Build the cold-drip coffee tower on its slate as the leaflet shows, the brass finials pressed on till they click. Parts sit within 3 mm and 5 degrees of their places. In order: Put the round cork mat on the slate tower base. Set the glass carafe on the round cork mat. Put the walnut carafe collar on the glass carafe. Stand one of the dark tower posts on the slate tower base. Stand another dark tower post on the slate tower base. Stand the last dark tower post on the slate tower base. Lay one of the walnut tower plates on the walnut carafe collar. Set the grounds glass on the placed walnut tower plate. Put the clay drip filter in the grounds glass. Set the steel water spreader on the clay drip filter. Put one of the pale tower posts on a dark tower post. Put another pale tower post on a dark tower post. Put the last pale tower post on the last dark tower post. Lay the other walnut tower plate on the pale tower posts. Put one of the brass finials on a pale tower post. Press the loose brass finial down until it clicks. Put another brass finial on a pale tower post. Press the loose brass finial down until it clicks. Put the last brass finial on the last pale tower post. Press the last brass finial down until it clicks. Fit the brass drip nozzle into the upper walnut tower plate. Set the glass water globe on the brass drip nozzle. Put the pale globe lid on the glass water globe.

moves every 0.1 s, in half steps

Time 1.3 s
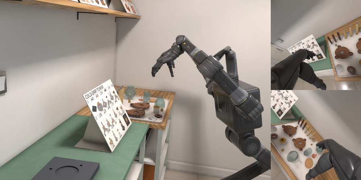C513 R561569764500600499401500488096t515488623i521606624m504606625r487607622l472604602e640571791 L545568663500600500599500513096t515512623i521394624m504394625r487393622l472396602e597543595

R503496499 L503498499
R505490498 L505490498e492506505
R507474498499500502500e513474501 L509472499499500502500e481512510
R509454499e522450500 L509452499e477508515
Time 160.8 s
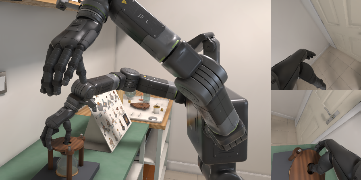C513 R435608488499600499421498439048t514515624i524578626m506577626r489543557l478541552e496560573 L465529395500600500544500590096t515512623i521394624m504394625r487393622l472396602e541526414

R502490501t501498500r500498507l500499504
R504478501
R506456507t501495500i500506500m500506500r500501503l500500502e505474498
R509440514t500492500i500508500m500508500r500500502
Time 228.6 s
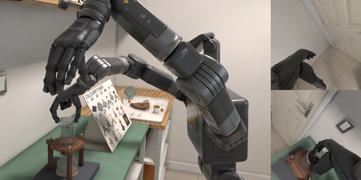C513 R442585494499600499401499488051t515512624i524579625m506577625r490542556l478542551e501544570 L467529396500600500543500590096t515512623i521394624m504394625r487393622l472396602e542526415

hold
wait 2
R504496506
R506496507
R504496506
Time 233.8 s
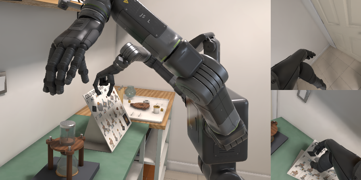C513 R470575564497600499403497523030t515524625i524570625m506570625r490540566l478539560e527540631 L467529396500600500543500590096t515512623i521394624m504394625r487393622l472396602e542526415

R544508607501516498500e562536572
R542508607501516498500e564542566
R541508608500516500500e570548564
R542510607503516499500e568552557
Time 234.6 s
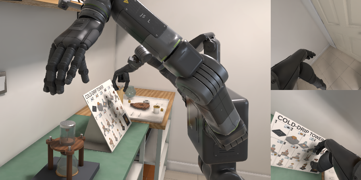C513 R486579608497600500411498545030t515524625i524570625m506570625r490540566l478539560e556561655 L467529396500600500543500590096t515512623i521394624m504394625r487393622l472396602e542526415

R535508608500516500500
R530508610503516499500
R523508612503516499500
R517508612503516499500
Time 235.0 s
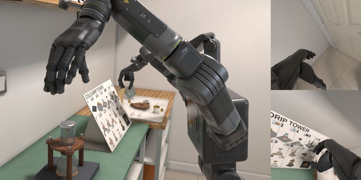C513 R493582631498600501416498555030t515524625i524570625m506570625r490540566l478539560e568574659 L467529396500600500543500590096t515512623i521394624m504394625r487393622l472396602e542526415

R510508611502518501500
R506508612502518501500
R499508611502516501500
R494506614502516501500
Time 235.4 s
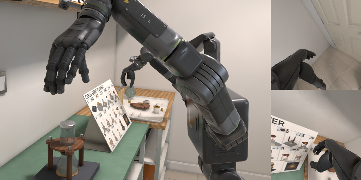C513 R494584654498600501423498564030t515524625i524570625m506570625r490540566l478539560e575580659 L467529396500600500543500590096t515512623i521394624m504394625r487393622l472396602e542526415

R489506612502516501500e503508497
R482506611502516501500e494506498
R477506609502516501500
R473506608504516501500
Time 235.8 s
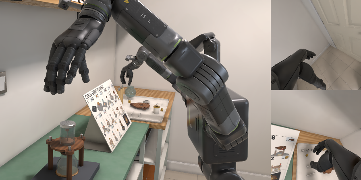C513 R491586677498600501431498572030t515524625i524570625m506570625r490540566l478539560e575581659 L467529396500600500543500590096t515512623i521394624m504394625r487393622l472396602e542526415

R471506607504516501500
R470504609504514501500
R471504607501514503500
R469506608501516503500
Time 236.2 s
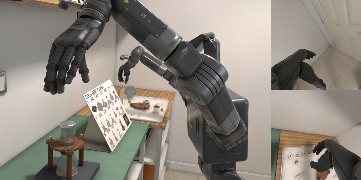C513 R486588700499600501439498579030t515524625i524570625m506570625r490540566l478539560e569575659 L467529396500600500543500590096t515512623i521394624m504394625r487393622l472396602e542526415

R469510606504516501500
R470514600504514501500
R473524590504514501500
R477536577503512503500
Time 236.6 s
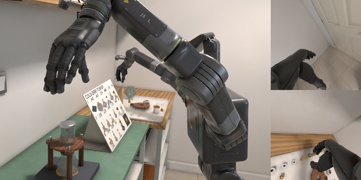C513 R480592721499600501448498585030t515524625i524570625m506570625r490541566l478539560e554567655 L467529396500600500543501590096t515512623i521394624m504394625r487393622l472396602e542526415

R484538552504508501500
R492534525
R495522507e493502495
R500512500
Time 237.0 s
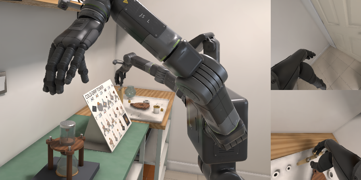C513 R478600729499600502451497587030t515524625i524570625m506570625r490541566l478539560e546566653 L466529396500600500543500590096t515512623i521394624m504394625r487393622l472396602e542526415

R499502497
hold
hold
hold
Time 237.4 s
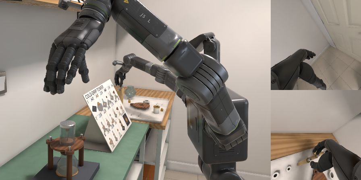C513 R477601729499600503451497587030t515524625i524570625m506570625r490541566l478539560e547566653 L467529396500600500543500590096t515512623i521394624m504394625r487393622l472396602e542526415

hold
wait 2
R502496494
R503494493
hold
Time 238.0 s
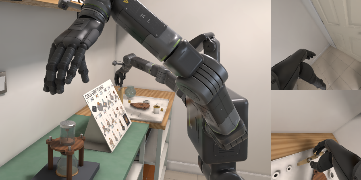C513 R478601728499600503451497587030t515524625i524570625m506570625r490541566l478539560e548566653 L467529396500600500543500590096t515512623i521394624m504394625r487393622l472396602e542526415

R501496496
hold
hold
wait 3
R503508497
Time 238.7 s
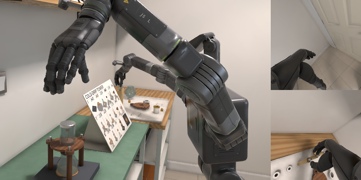C513 R477601728499600503451497587030t515524625i524570625m506570625r490541566l478539560e548566653 L467529396500600500543500590096t515512623i521394624m504394625r487393622l472396602e542526415

R503520497
R503534497
R501540496499500502500
R503538497
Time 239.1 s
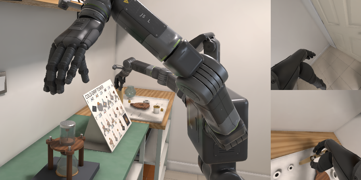C513 R477609728498600503451497587030t515524625i524570625m506570625r490541566l478539560e550569654 L467529396500600500543500590096t515512623i521394624m504394625r487393622l472396602e542526415

R503530497t500504500i500497500m500497500
R503518497t500506500i500495500m500495500
R501508498502500501500i500495500m500495500
R501502498t500505500i500495500m500495500
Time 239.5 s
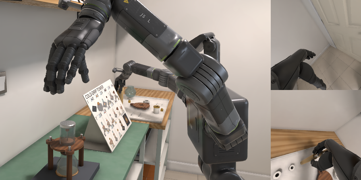C513 R477613728498600503451496587020t515530625i524565626m506565625r490541566l478539560e552571655 L467529396500600500543500590096t515512623i521394624m504394625r487393622l472396602e542526415

Rt500505500i500495500m500495500
Rt500505500i500495500m500495500
Rt500500499i500499500m500495500
Rt500499499m500495500
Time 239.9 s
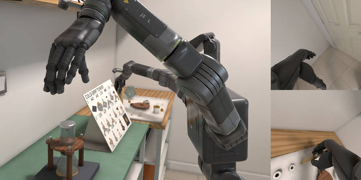C513 R478613728498600503451496587015t515531625i524562626m506559626r490541566l478539560e552571655 L467529396500600500543500590096t515512623i521394624m504394625r487393622l472396602e542526415

Rm500495499
Rt501506499i499496499m500499499
Rt501513497i499493498m500499498r500500497l501500498
Rt501514497i499493498m500499499
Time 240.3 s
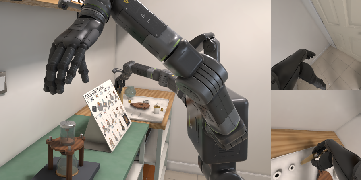C513 R477613728498600503451496587011t514533624i524562626m506557624r490541565l479539559e552571655 L467529396500600500543500590096t515512623i521394624m504394625r487393622l472396602e542526415

R503488497t502515496i499491497m500496498r500500497l501500497
R503476499i498490497m500495498r500500497l501500497
R503458499r500500497
R501438498t503515495i498488496r500500497l500500498
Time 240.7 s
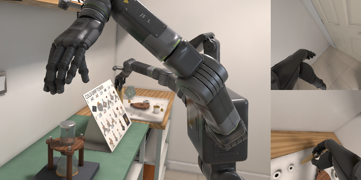C513 R478608728498600503451496587009t514534624i524562626m506555624r490540561l479539555e551570655 L467529396500600500543500590096t515512623i521394624m504394625r487393622l472396602e542526415

R502418494r500500497l500500498
R504400491l500500498
R508398473500496500500t503516495i497487496r500501497l500501498e504462495
R515408446500492500500t503518493i496486495m499496498l500501498
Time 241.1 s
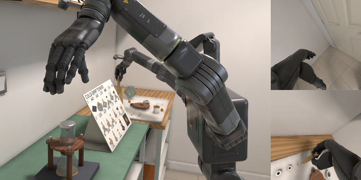C513 R478589724497600503449496586009t514535624i525562626m506555624r490541558l479540553e549563653 L466529396500600500543500590096t515512623i521394624m504394625r487393622l472396602e542526415

R523424423500488500500t503520493i496485495m499495498
R530440407500486500500r500501499l500501499
R530454396498484499500i497484494
R530464389499482497500i497483494r499501499l500501499
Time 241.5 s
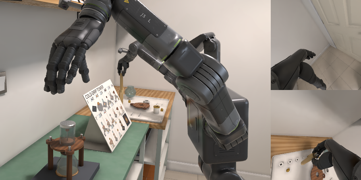C513 R484577706497600503441495581008t514536624i524563626m505554624r490542557l478541551e562568657 L467528396500600500543500590096t515512623i521394624m504394625r487393622l472396602e542526415

R532470384499480497500
R532474384498482499500
R532476384498482499500
R532478384498482499500
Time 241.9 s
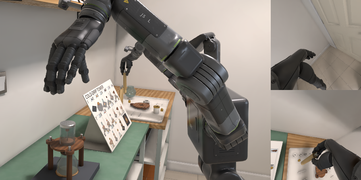C513 R490572682496600504431495572008t514535624i524563626m505554624r490542556l478541551e569574659 L467529396500600500543500590096t515512623i521394624m504394625r487393622l472396602e542526415

R531478383498480499500
R528480384496480499500
R524478383496480499500m500497499r500501499
R519478381499482497500
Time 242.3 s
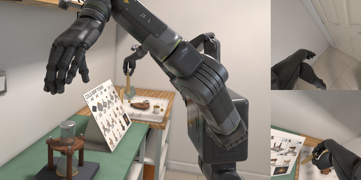C513 R495568659496600503422495563008t514535624i524563626m505554624r490543556l478542551e571576659 L467529396500600500543500590096t515512623i521394624m504394625r487393622l472396602e542526415

R513478378499480497500
R508478381498480499500
R503478381498480499500
R497478381498480499500
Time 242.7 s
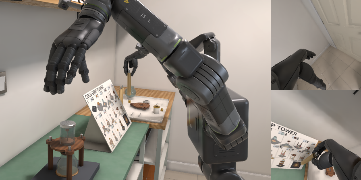C513 R496564635496600503414495552008t514535624i524563626m505554624r490543556l478542551e567570658 L467529396500600500543500590096t515512623i521394624m504394625r487393622l472396602e542526415

R491478380497480497500e462444487
R486478383497480497500e460436482
R481476383498480499500
R477478384498480499500
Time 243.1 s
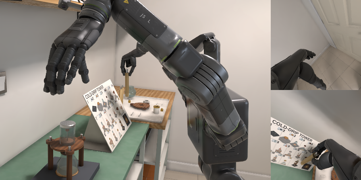C513 R493560611496600502408496539008t514535624i524563626m505554624r490543556l478542551e558558655 L467529396500600500543500590096t515512623i521394624m504394625r487393622l472396602e542526415

R472478384498480499500
R468478389498482499500t504520492i497482493m501498499e448432458
R464478387499482502500e450432453
R466476390499482502500e450436446
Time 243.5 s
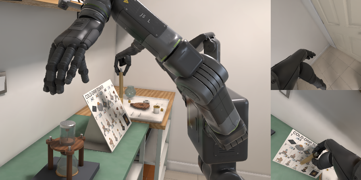C513 R486555588496600501404496527008t514536624i524563626m506554624r490543556l478542551e546544646 L467529396500600500543500590096t515512623i521394624m504394625r487393622l472396602e542526415

R466478390500480500500
R463476391498480499500
R464478389497480501500
R466478390499482502500e449458427
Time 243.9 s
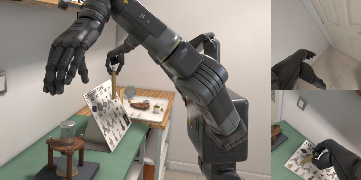C513 R478551565497600500401497513008t515536624i524563626m506554624r490543556l478542551e534533632 L466529396500600500543500590096t515512623i521394624m504394625r487393622l472396602e542526415

R467476391499482502500e453460422
R467476393499482502500e456466421
R466478394499480502500e457474419
R465478392499480502500e459478413
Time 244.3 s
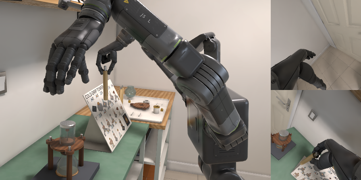C513 R471547543497600500400497500008t515536624i524563626m506554624r490543556l478542551e525526616 L467529396500600500543500590096t515512623i521394624m504394625r487393622l472396602e542526415

R465476392497482501500e463482408
R465476392497482501500t504519493i497481493m500498500e466486405
R465478392499482502500e469492402
R465478392499480502500e473494397
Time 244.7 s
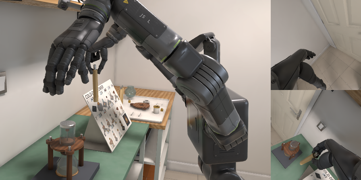C513 R463543520497600500401497487008t514536624i526562626m506554625r490543556l478542551e518523596 L466529396500600500543500590096t515512623i521394624m504394625r487393622l472396602e542526415

R466478394499480502500e479500393
R466480394499482502500e486506387
R466486394499482502500e490512382
R465492392499482502500e497518370
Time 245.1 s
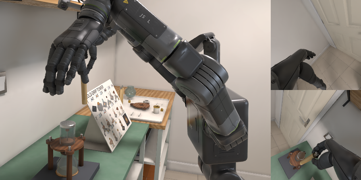C513 R455540497497600499404497473008t514536624i526562626m506554625r490543556l478542551e514524572 L466529396500600500543500590096t515512623i521394624m504394625r487393622l472396602e542526415

R465506396499482502500e503530372
R470528407499484502500e505538388
R476552429497486503500e493540435
R487580461t506519493i495481493e474538496
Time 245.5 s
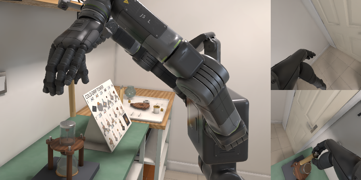C513 R449548479497600499407497463008t514536624i526562626m506554625r490543556l478542551e514530550 L467529395500600500543500590096t515512623i521394624m504394625r487393622l472396602e542526415

R493596491499498502500
R499598504
R503584503
R504560501
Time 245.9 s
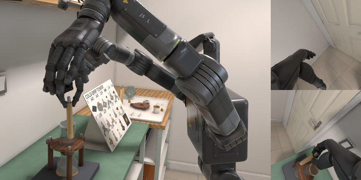C513 R449567478496600499407496463008t515535624i525562626m506554625r490543556l478542551e507537558 L466529396500600500543500590096t515512623i521394624m504394625r487393622l472396602e542526415

R504538501
R504518501
R503508503
hold
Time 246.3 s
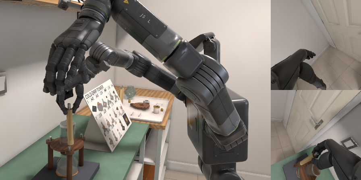C513 R449571478496600499407496463008t515535624i525562626m506554625r490543556l478542551e505539560 L467529396500600500543500590096t515512623i521394624m504394625r487393622l472396602e542526415

hold
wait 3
R502498505
R502498507
R502498507t506519493m500499500
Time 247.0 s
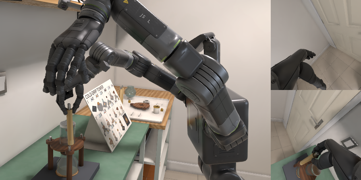C513 R449571478496600499407496463008t515535624i525562626m506554625r490543556l478542551e505539560 L467529396500600500543500590096t515512623i521394624m504394625r487393622l472396602e542526415

hold
hold
hold
hold
hold
